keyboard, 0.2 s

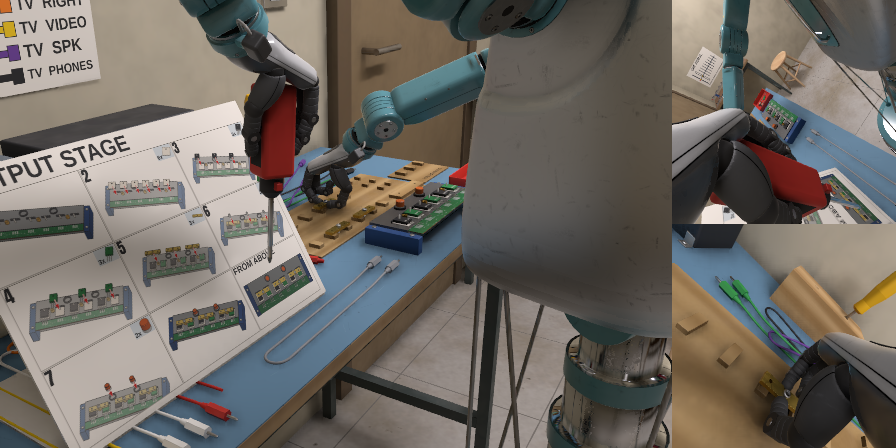R -25 450 1199, -4 100 3, -84 -5 54, 2, tips 18 33 106, 19 58 107, 7 43 71. L -66 206 763, -12 99 12, -69 0 -72, 35, tips 2 -13 123, 22 -61 125, 3 -66 126. Base. Camera 453, 0 37 93, 100 1 0

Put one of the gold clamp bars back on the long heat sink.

R> r6 x2 middle 1 0 -1 L> x15
